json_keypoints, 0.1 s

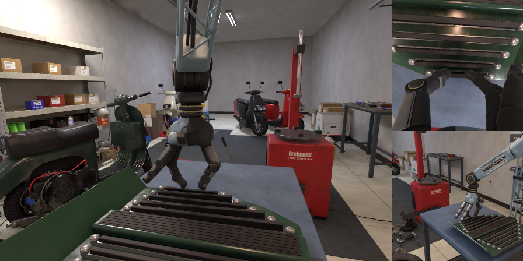R 619 -87 894, 0 0 -100, 99 -13 0, 30, tips 0 -28 176, 30 119 162, 0 26 178, -30 122 159. Camera 524 501 1142, 14 -97 -18, -99 -13 -2
{"arm": {"points": [618.1, -87.0, 1013.5, 593.6, -83.3, 893.4, 643.4, -90.0, 893.6], "thumb": [0.0, -27.9, 175.9], "index": [30.3, 119.3, 161.8], "middle": [0.0, 25.7, 177.7], "ring": [-30.3, 122.2, 159.2]}}

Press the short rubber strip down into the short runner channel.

{"arm": {"points": [614.8, -73.5, 1007.4, 589.5, -69.6, 887.3, 640.5, -76.5, 887.4], "thumb": [0.0, -28.7, 176.1], "index": [30.3, 122.2, 158.8], "middle": [0.0, 26.4, 177.8], "ring": [-30.3, 124.9, 156.7]}}
